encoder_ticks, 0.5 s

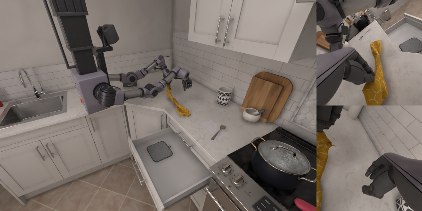R joints 71 -7 41 13 -74 -28, 778 -144 423, 9 -1 -100, 84 54 7, 26, tips 15 26 125, 22 67 126, 5 67 125, -13 68 121, -33 69 109. L joints 73 -18 47 30 -103 -60, 662 -14 459, 4 0 -100, -4 100 0, 0, tips 14 -40 126, 20 -48 125, 5 -51 127, -11 -47 122, -28 -48 109. Torso joints 501. Base. Camera -161 -1057 1052, 48 70 -53, 82 -58 -3
2859,1971,2511,2200,1204,1734,26,15,26,125,22,67,126,5,67,125,-13,68,121,-33,69,109,2880,1845,2583,2388,871,1364,0,14,-40,126,20,-48,125,5,-51,127,-11,-47,122,-28,-48,109,501,0,0,2048

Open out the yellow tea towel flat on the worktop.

2859,1970,2511,2199,1204,1735,26,15,27,124,22,67,126,5,68,125,-13,69,121,-33,68,109,2927,1842,2536,2392,893,1372,0,16,-54,121,20,-42,123,5,-43,124,-11,-47,122,-28,-49,109,501,0,0,2048
